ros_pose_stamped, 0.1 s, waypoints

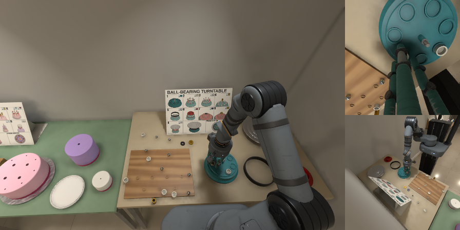R 421 -67 75, 1 0 -100, 0 -100 0, 35. Base. Camera 20 166 886, 68 -2 -73, -3 -100 0
pose: {position: {x: 0.4213, y: -0.0667, z: 0.0754}, orientation: {x: 1.000, y: 0.000, z: 0.003, w: 0.000}}
gripper: {position: 0.0354}
base: {forward: 0.0000, left: 0.0000, turn_left: 0.000}

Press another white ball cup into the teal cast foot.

pose: {position: {x: 0.4137, y: -0.0545, z: 0.0974}, orientation: {x: 1.000, y: 0.000, z: 0.000, w: 0.000}}
gripper: {position: 0.0404}
base: {forward: 0.0000, left: 0.0002, turn_left: 0.000}
